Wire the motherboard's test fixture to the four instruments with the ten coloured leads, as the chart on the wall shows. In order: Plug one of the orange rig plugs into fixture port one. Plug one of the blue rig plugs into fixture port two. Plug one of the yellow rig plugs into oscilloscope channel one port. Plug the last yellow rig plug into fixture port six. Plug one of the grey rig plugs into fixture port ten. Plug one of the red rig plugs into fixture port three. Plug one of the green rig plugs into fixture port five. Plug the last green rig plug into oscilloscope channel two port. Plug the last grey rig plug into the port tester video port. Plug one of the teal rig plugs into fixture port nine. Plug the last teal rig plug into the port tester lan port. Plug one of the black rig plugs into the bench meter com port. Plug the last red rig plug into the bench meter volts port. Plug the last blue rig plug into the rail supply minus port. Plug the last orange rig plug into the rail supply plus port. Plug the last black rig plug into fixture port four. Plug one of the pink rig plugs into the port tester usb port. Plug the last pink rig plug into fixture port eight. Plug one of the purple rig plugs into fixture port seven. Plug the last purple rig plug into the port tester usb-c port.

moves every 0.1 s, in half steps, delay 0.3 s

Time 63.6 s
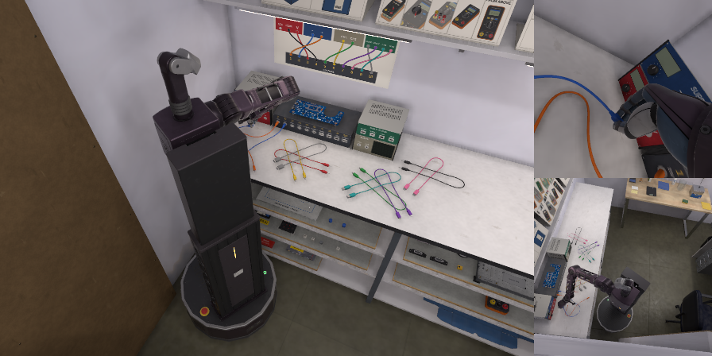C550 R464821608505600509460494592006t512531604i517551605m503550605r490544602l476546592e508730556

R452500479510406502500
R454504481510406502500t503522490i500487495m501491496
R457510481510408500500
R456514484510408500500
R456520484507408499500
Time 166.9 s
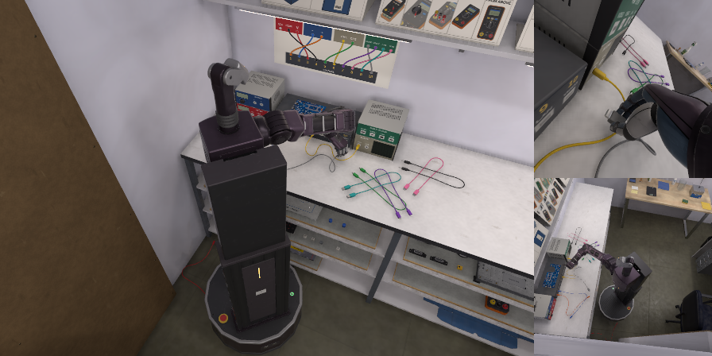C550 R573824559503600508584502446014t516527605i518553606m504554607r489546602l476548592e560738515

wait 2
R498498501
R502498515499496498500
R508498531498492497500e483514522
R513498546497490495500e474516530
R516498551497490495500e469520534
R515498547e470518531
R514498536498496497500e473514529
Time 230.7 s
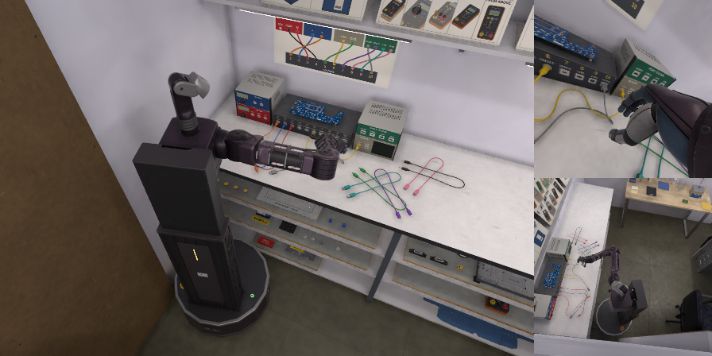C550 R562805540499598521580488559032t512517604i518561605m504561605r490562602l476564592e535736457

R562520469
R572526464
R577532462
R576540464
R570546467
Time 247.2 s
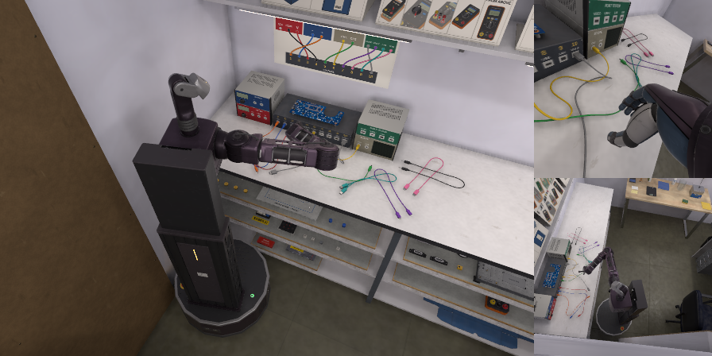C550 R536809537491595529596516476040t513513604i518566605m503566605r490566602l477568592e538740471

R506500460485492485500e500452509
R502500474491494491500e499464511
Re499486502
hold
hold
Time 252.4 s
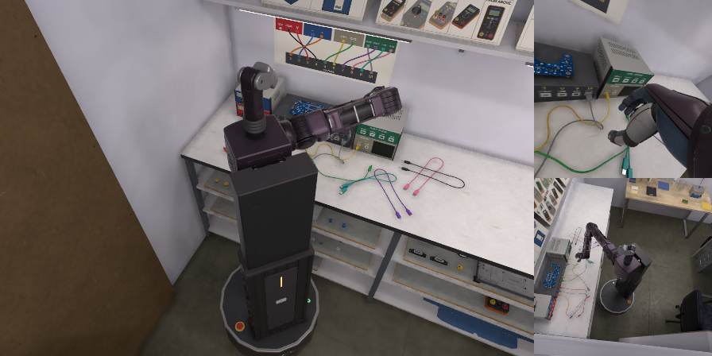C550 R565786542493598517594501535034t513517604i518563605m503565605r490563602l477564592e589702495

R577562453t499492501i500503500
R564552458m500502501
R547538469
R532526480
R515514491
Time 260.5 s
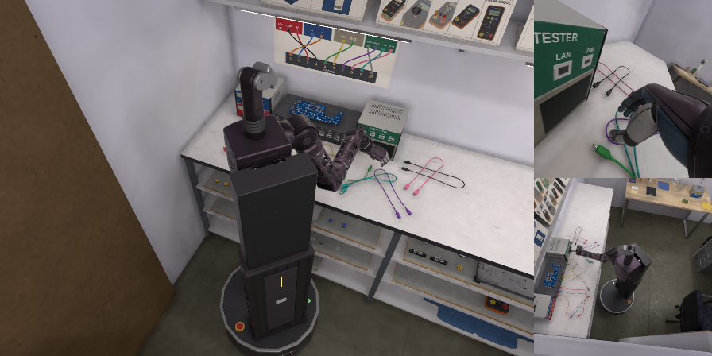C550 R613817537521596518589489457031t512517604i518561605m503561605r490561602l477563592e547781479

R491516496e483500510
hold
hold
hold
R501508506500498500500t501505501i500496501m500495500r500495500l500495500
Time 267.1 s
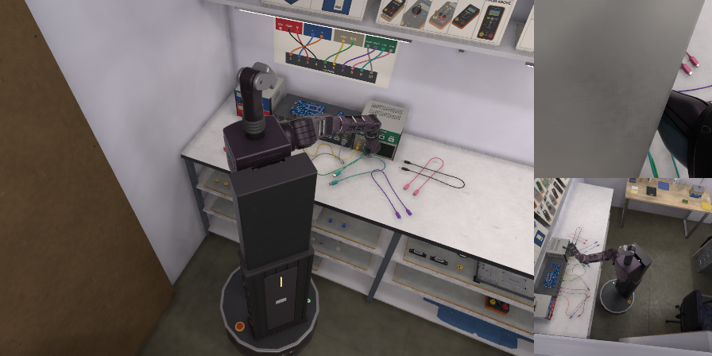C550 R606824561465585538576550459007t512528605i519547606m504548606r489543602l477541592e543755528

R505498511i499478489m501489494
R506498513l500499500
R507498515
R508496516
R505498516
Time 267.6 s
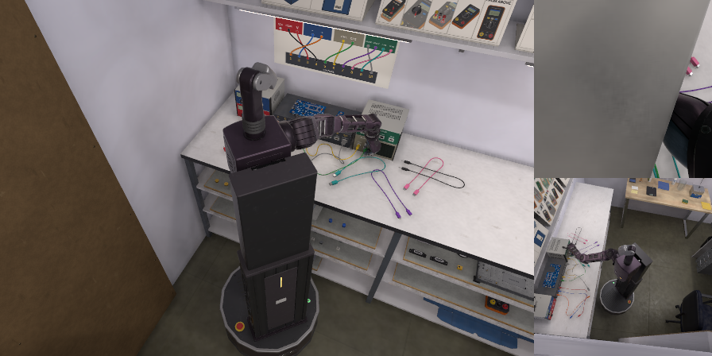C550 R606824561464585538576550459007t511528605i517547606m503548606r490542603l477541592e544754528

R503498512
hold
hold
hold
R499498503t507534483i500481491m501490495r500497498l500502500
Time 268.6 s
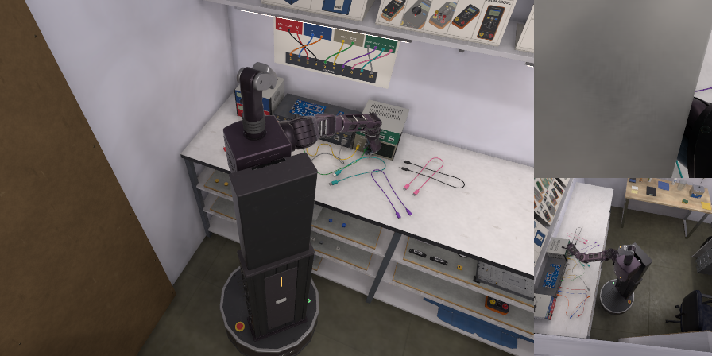C550 R607824563465585538576550459009t510528605i517549606m504550606r489547603l475547593e545754528

R497482488t500496500m500502500l501504499
R498472485
R490468476i500499500
R481464465500498500500e464492518
R461456451499492498500e443478533
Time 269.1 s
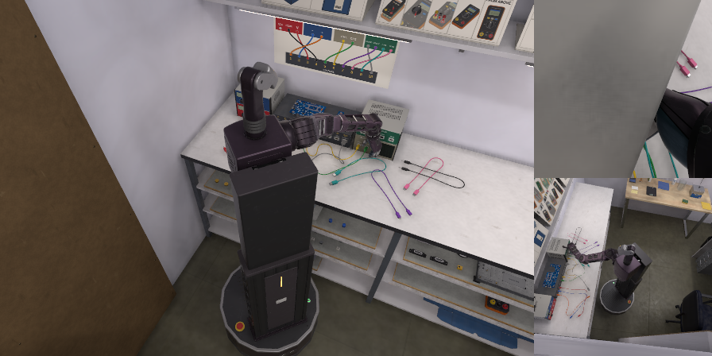C550 R607822560465585539576550459042t513512604i517566605m503566605r489567602l476567592e543754529

R441452442498484497500e430458546
R409458448493462493500e407452548
R388468459491442489500e395450539
R388482478492432486500e398456525
R403494491493436485500e412474510
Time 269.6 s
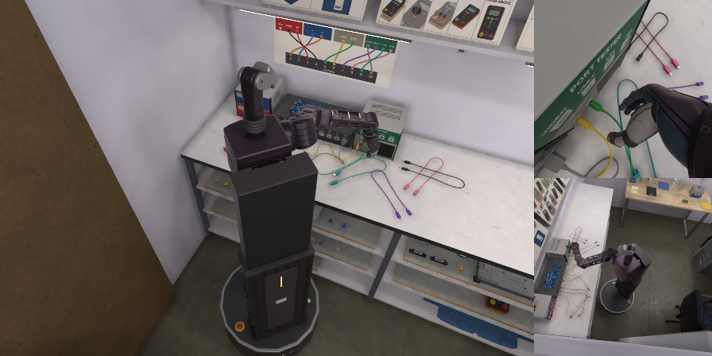C550 R599812550464586536580548464041t513512605i517566605m503566605r489567602l477567592e531750535

R429502499495452489500
R452504502496468493500
R475502501499484498500
hold
R499500498500498500500
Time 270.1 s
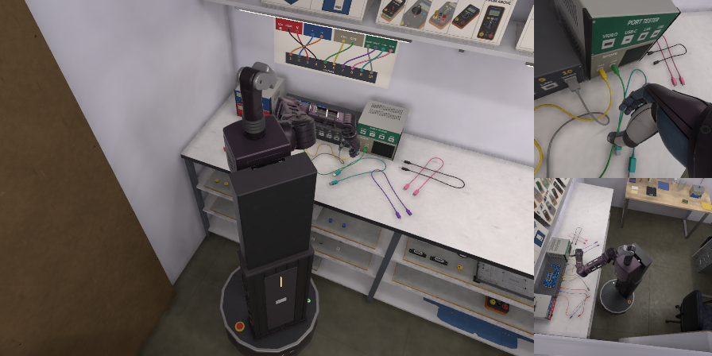C550 R576809546462592513593538503041t513512605i517566605m503566605r489567602l477567592e508742541

R499498498
R499498498
R497494499
R499482498e503482501
R499464498e503464501
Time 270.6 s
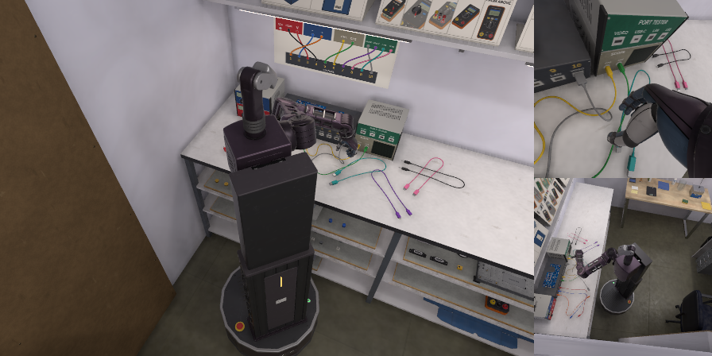C550 R574810546462592510592537508041t513512605i517566605m503566605r489567602l477567592e505743540

R499448498e503452501
R498442497e501448502
R499442498e501448502
R499448498e503450501
R499460498e503458498
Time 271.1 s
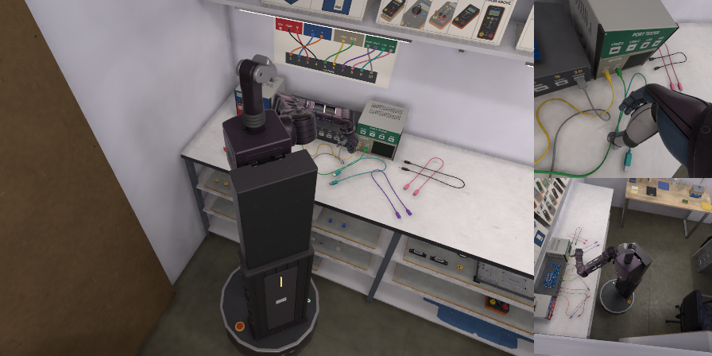C550 R574802546462592510592537508041t513512605i517566605m503566605r489567602l477567592e505737540

R499476498e505472497
hold
hold
hold
hold
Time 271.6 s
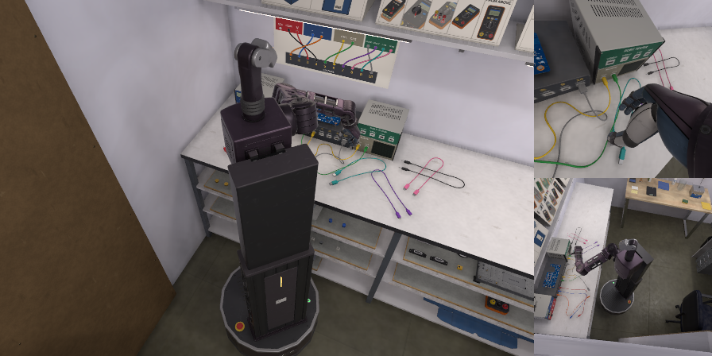C550 R574792546462592510592537508041t513512605i517566605m503566605r489567602l477567592e505726540

hold
R492514486t500502500i500499500r500499500l500499500
R487530475t500507500i500497500m500498500
R481548462t500503500i500498500m500499500
R481554458t500499500i501500500m500499500r500499500
R480550460t500497500i500501500
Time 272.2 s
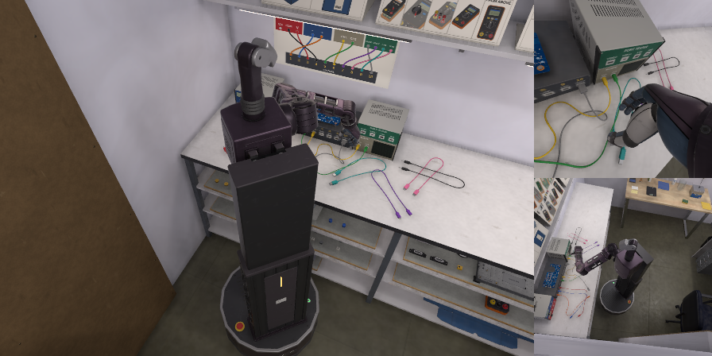C550 R574793546462592510592537508041t513513605i517566605m503566605r489567602l477567592e505726540

R487536471
R492518484
R496508493
hold
hold
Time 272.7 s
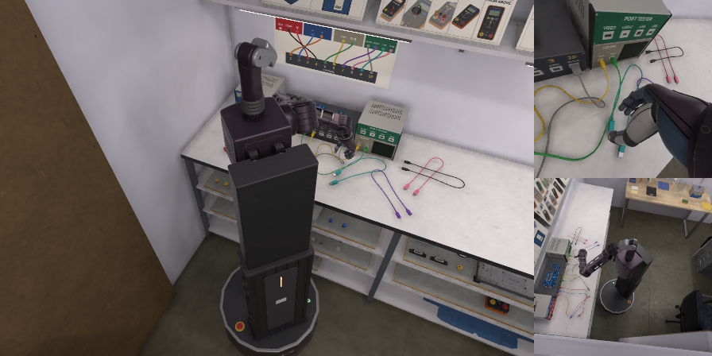C550 R570805538462592510592537508038t513514605i518564605m503565605r489565602l477567592e502735535

hold
R500498496
R504496488494496499500
R511494472486488497500
R521492450476476491500e509514492
R531486429465466489500
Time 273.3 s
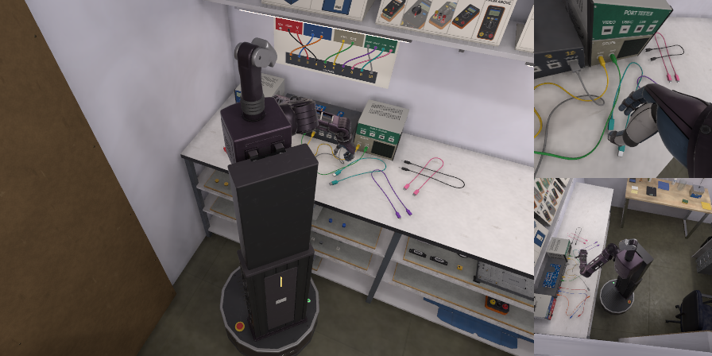C550 R570806537462592510592537508038t513514605i517564605m503565605r489565602l477567592e502736534

R543474410453456484500
R557460402442446482500
R568450416437440478500
R574448457441436473500e511560446
R568458507454436467500e504564434
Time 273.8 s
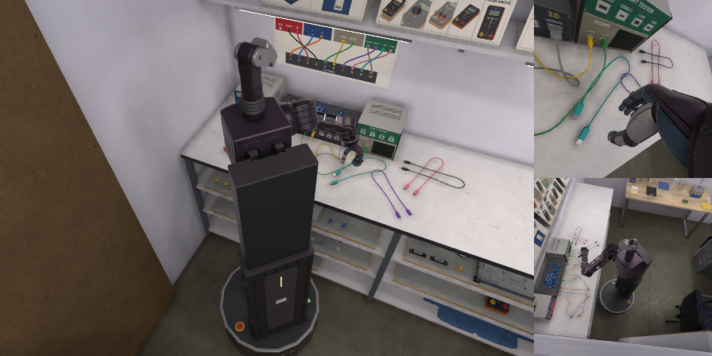C550 R576803523470593480592534520038t513514605i517564605m503565605r489565602l477567592e504740531

R552472550462432465500e498566424
R529490578466426467500e495562416
R502508591465420470500e496558409
R471532593464416475500e495554400
R440556589461414479500e496550390
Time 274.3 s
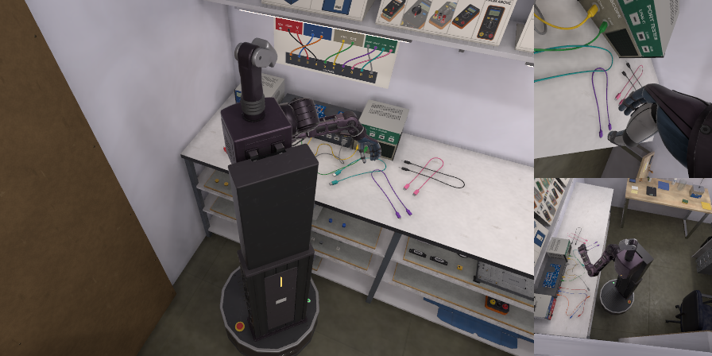C550 R595791517520573434577529556038t513514605i517564605m503565605r489565602l477567592e505754517

R412578575464412484500e498542382
R392590562474412488500e505536375
R396576552503422493500e528528370
R422530560549436503500e565522373
R446468573586450522500e607510380
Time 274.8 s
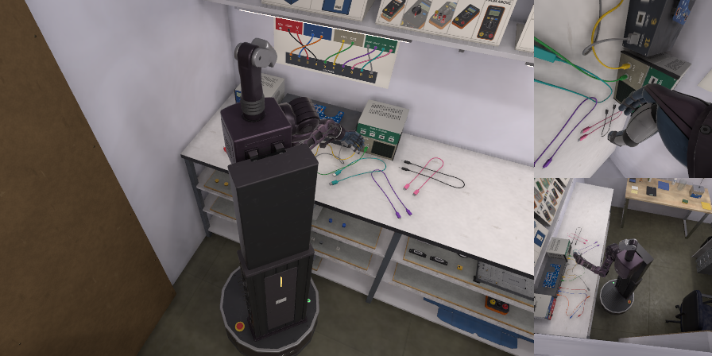C550 R586802538575544451531542585038t513514605i517564605m503565605r489565602l477567592e503767493

R450428571596458542500e637496395
R433424548576460554500e656476406
R414446513548462559500e662456419
R399474477523464564500e658438433
R388500447502466564500e648426446
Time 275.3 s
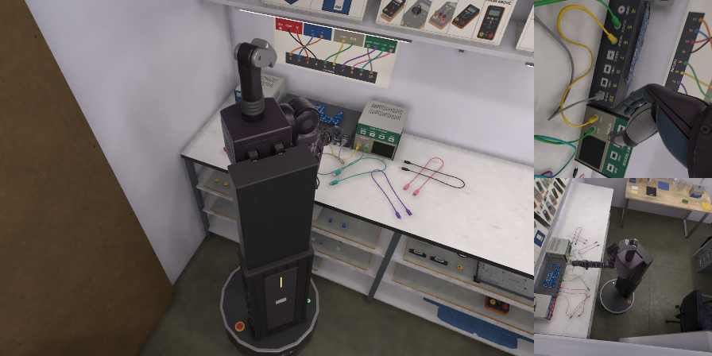C550 R569800556579559516485494599038t513514605i517565605m503565605r489565602l477567592e520771464

R385518420486470565500e632418463
R393528402472476562500e613418477
R403528388463482558500e599418489
R416526383459488551500e583424498
R433520387460494541500e567432506
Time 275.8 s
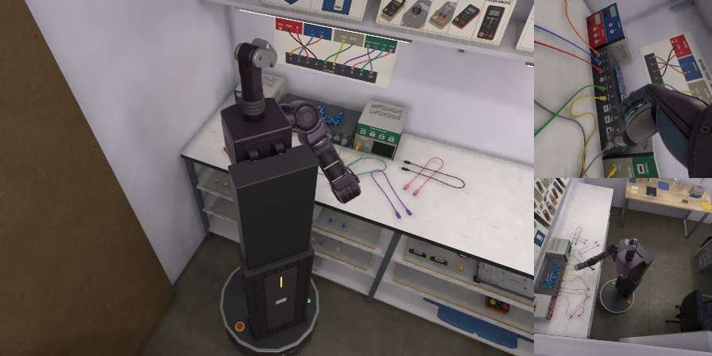C550 R542799546534586537469473591038t513514605i517565605m503565605r489565602l477567592e555757448

R448514400463498532500e552444508
R462508420468500524500e540456511
R476504446477500516500e528470511
R485502472487500510500e517482508
Re509492506
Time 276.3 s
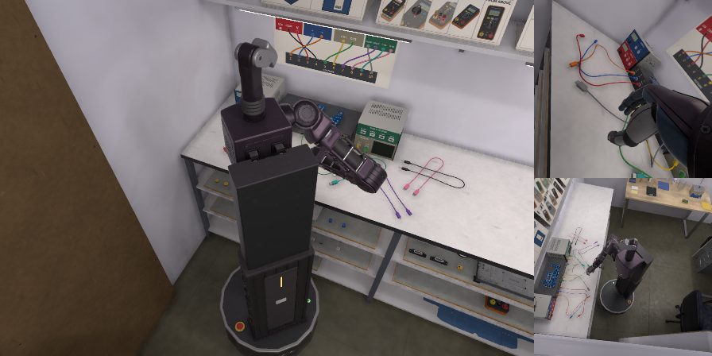C550 R524805519498600509468491594038t513514605i517565605m503565605r489565602l477567592e573740445

hold
hold
hold
hold
R498500504
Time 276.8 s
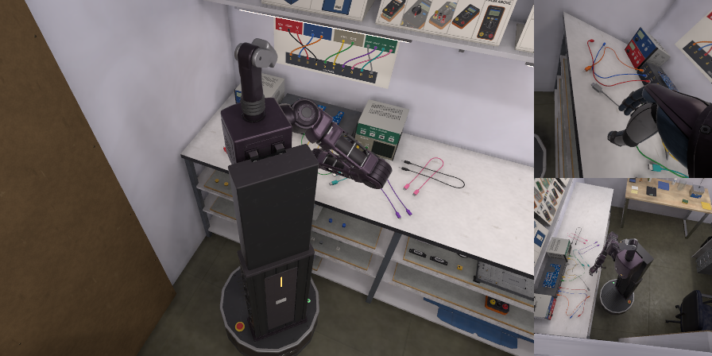C550 R522806513492600502469496595038t513514605i517565605m503565605r489565602l477567592e576736447

hold
R497500502
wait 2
R487502513
R474508526
R459514540
R449518550
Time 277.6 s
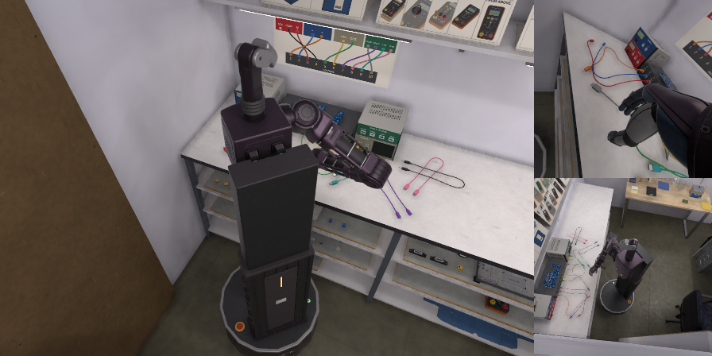C550 R521806513492600502469496595038t513514605i517565605m503565605r489565602l477567592e576737447

R441522560
R433528567
R430538566
R434544564
R447548551
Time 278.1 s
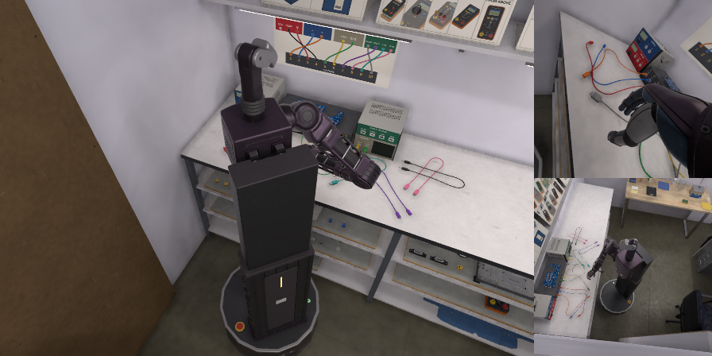C550 R512809523492600502469496595038t513514605i517565605m503565605r489565602l477567592e570748456

R462548537500500500500
R479542520
R489532509
R496520500
R497508499
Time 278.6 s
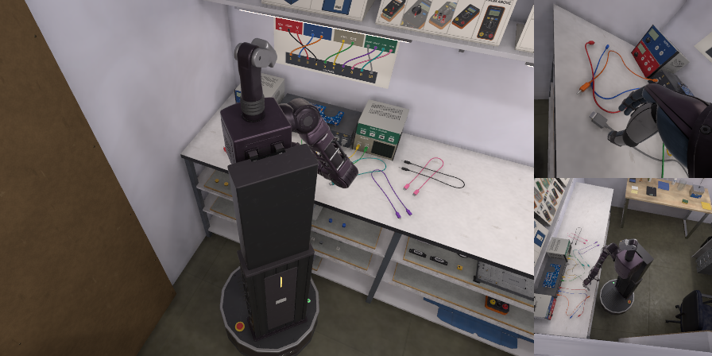C550 R498820537492600501469496595038t513514605i517565605m503565605r489565602l477567592e555761468

hold
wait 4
R500500500
hold
hold
hold
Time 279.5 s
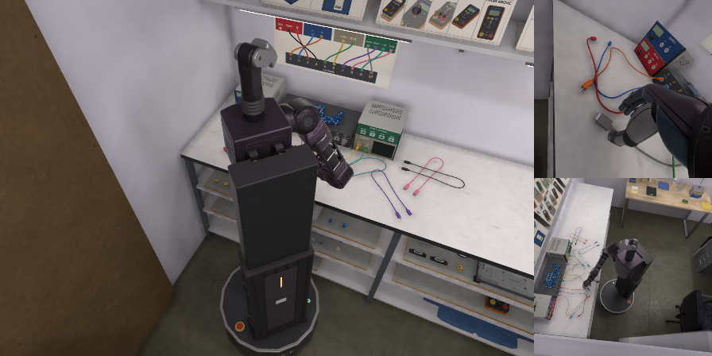C550 R497825538492600501469496595038t513514605i517565605m503565605r489565602l477567592e552762469

R492508498500502500500t500505500i500495500m500495500r500495500l500495500
R486520497500506500500
R483530496500506500500t500505500i500495500m500495500r500495500l500495500
R486532497500504500500t500505500i500495500m500495500r500495500l500495500
R490530499t500504500i500495500m500495500r500495500l500495500
R494524499t500504500i500495500m500495500r500495500l500495500
R497516499t500505500i500495500m500495500r500495500l500495500
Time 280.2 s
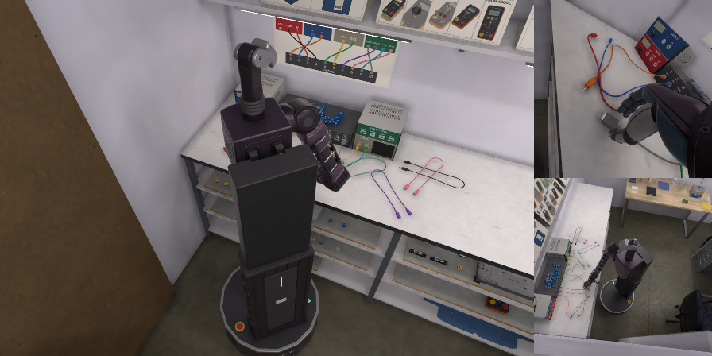C550 R496828538492600501472496596029t513518605i517560605m504560605r489560602l477562592e549764467

R499508498t500505500i500495500m500495500r500495500l500495500
Rt500505500i500494500m500495500r500495500l500495500
Rt500505498i500497499m500499499r500495500l500495500
Rt501515495i500492497m500497498
Rt502524491i500488495m500495497
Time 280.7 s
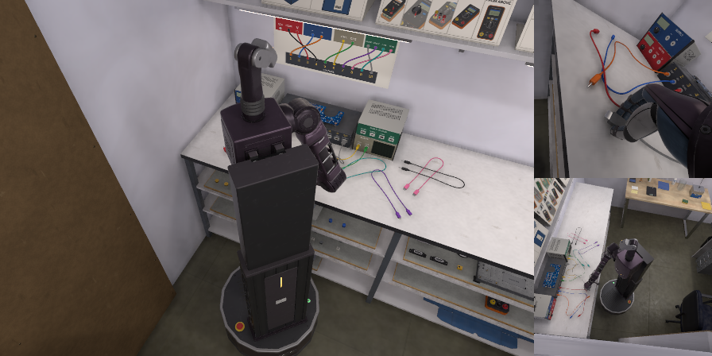C550 R495833537492600502472496596017t513523605i517553606m503553606r489552602l476553592e546765467

R498506501t503526490i499488495m500494497
Ri499487495m500493497r500499500
hold
hold
R508486505
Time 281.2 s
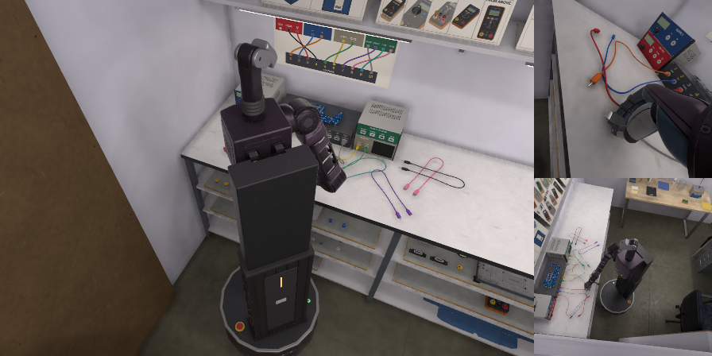C550 R495833537492600501472497596015t513525604i518552605m503552605r489548602l476549592e546765467

R520468506502502499500
R547452508501506497500
R572446510501512494500
R597446513502526487500
R614448517503542482500e530478472
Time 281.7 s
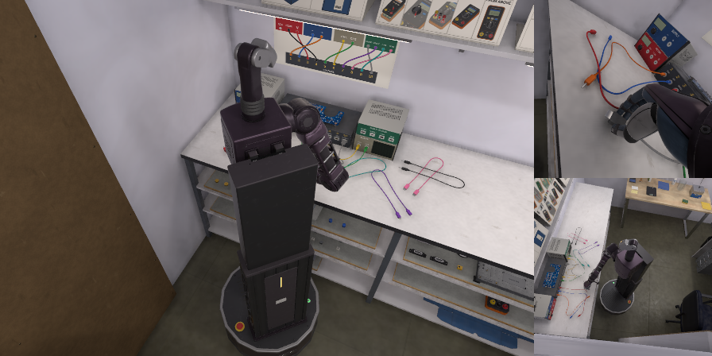C550 R497829538492600502473496596015t513525604i518552605m503553605r489547602l476549592e548764467

R624452518502554477500e517486473
R625456519500558477500
R627460520495564477500
R629462519495568480500
R632462520494576483500
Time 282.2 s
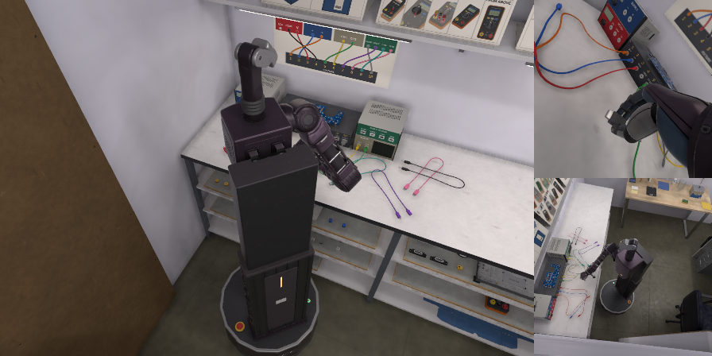C550 R524816541506600503503497600015t513525604i518552605m503553605r489547602l476549592e557759462

R629462522495580484500e469522533
R606466519495570489500e401552530
R583474512496560493500e346566536
R565484502496552498500e336554554
R565486502496554498500e364528584
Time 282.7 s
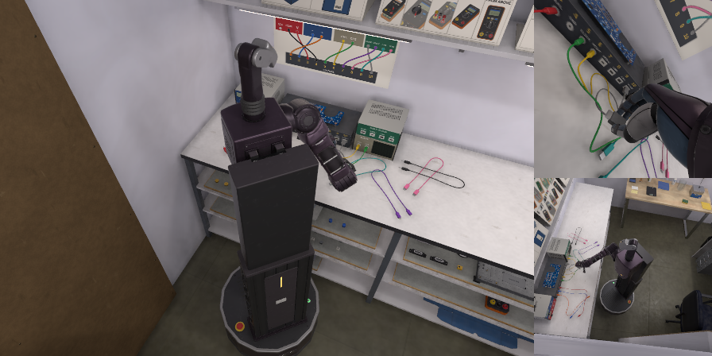C550 R557807546518598491558497581015t513525604i518552605m503553605r489547602l476549592e555760464

R577482507500568500500e389504618
R585480509504582502500e414482642
R577480507511588503500e434464649
R564482505517590501500t502523491i499485494m501492497e453448644
R549486503523590500500e461436632
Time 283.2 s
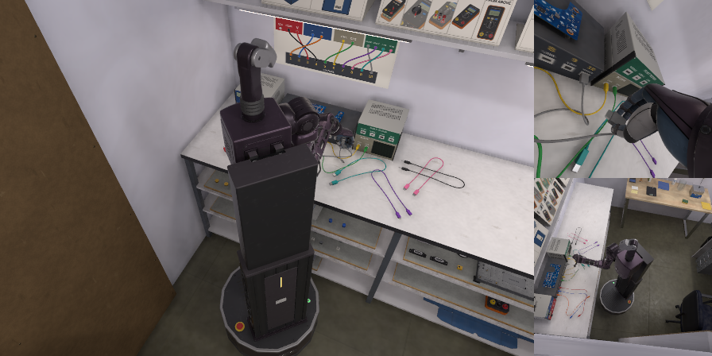C550 R576801547510598483591498542015t513525604i518552605m503553605r489547602l476549592e523770481

R534492502528584497500e471432614
R521500504526572493500e478440586
R509508506521556492500e489456558
R504518510512534493500e502474529
R500522512507516496500
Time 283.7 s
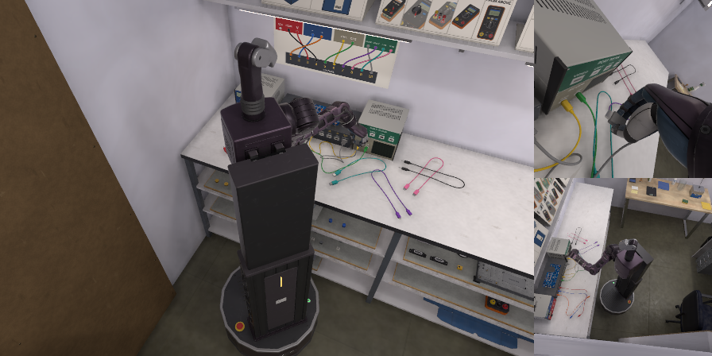C550 R590799548500600498595499469015t513525604i517552605m504553605r489547602l476549592e512758513

R500516507
hold
hold
hold
hold
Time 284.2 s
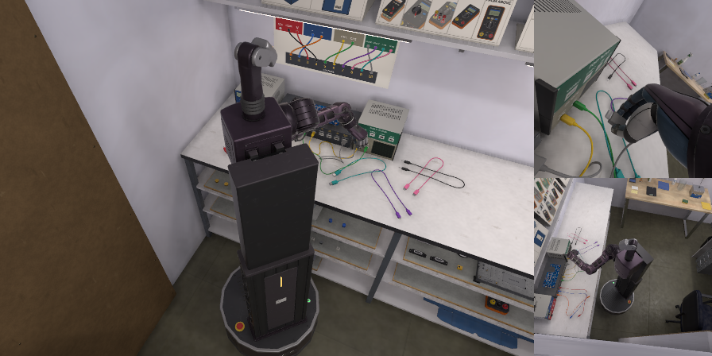C550 R591803550504600506586499449015t513525604i517552605m504553605r489547602l476549592e512752521

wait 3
R504496514499498498500
R512496530499496498500
R518496545
R520498548500496500500
R518498545500496500500
R516496537
R510498524
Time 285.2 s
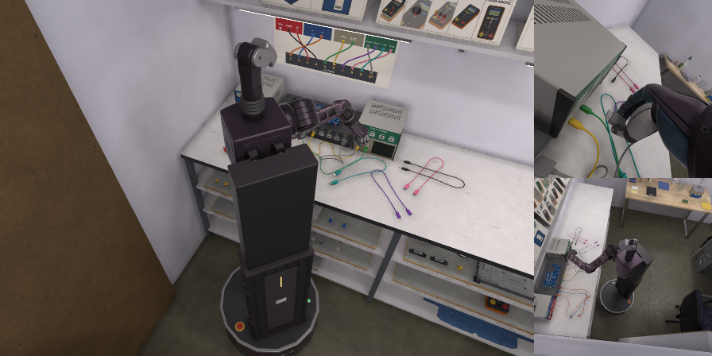C550 R593802555505600505587498451015t513525604i517552605m504553605r489547602l476549592e516750523

R506498513
R502498508
R501496506
R503498505
R504498507
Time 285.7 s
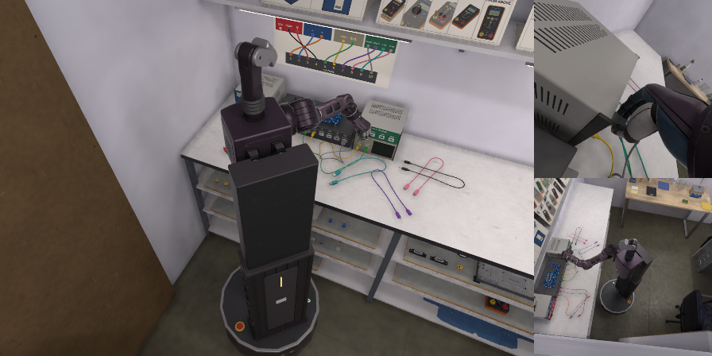C550 R597802564505600505588498453015t513525604i517552605m504553605r489547602l476549592e524746526

hold
hold
Rt504525490i500486495r500499500l500499500
hold
hold
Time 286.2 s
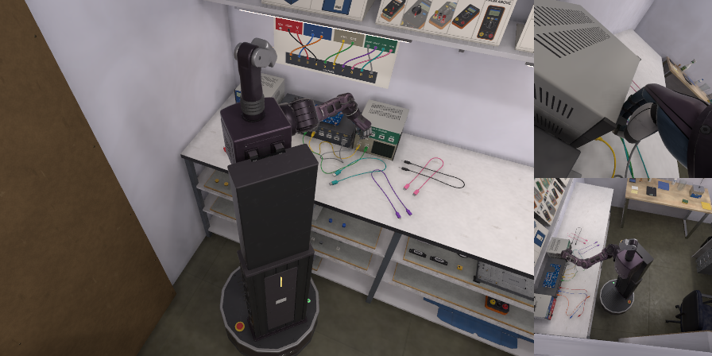C550 R598802565505600505588498453015t511525604i517552605m504553605r489547602l476549592e526745527

R499498506t506531486i500482493m500489496
R501500509t506533484i500481492
R501500513i500480492l501499500
R502498515t507533484m501487495r500498500
R503500517
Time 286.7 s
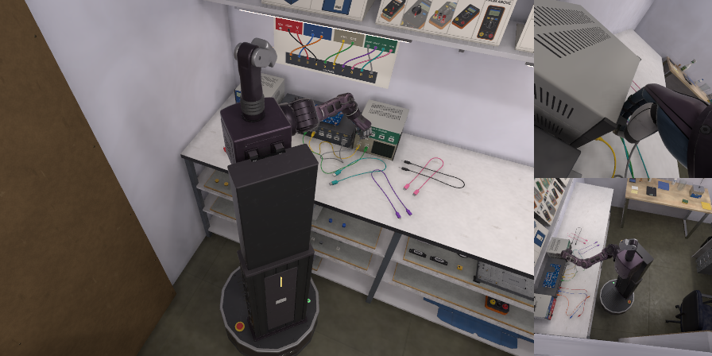C550 R598802565505600505588498453014t510526604i517552605m503553605r489547602l476548592e526745527

R500500519
R498498520t509535483m500486494r501496499l500498500
R499498522
hold
hold
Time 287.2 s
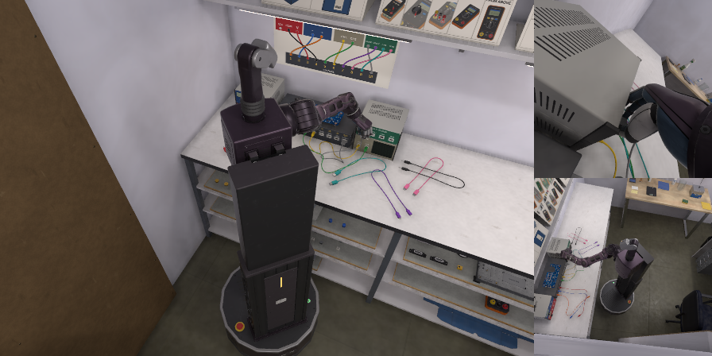C550 R599802565505600504588498452013t508526604i525549605m504554606r489548603l477547592e529744528

R491502515502502499500
R486504511500508500500
R487502513495504503500
R492498514493496507500i491481492m502485494r501492496
R497498514494486506500
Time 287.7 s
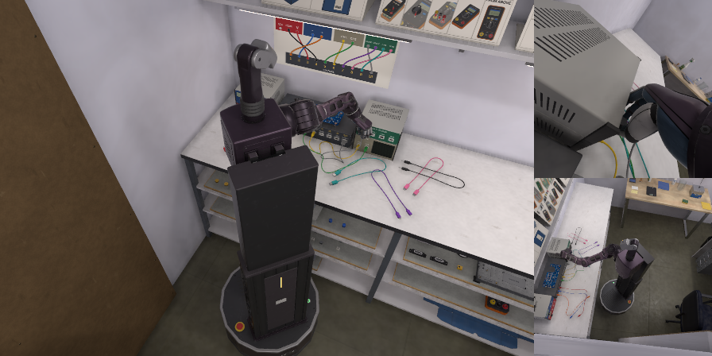C550 R599802566505600504587497450013t507526604i525550605m502555606r489548604l477545592e530744528

R499498514499482503500
R499502514506482499500
R499504514511484495500
R498506515515492493500
R496508517513500494500
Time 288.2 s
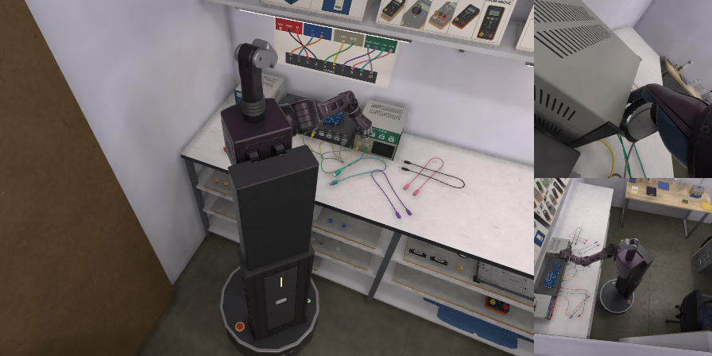C550 R599802565503600500588498452013t509526604i526550606m504554606r489547603l477545592e531743528

R493508519510508496500
R491506520503512498500
R490504522497512502500
R490500522490508506500
R494498520486500508500
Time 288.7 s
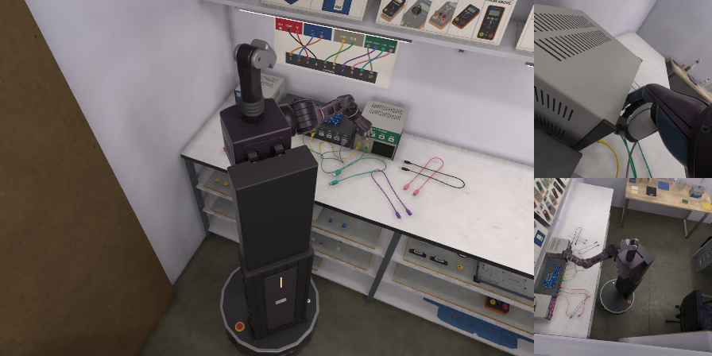C550 R599802565507599510588498453013t508526604i525550606m504554606r489547603l477545592e526746526

R495496519488492507500
R497500518498488504500
R496504517509488499500
R495504515510492496500
hold
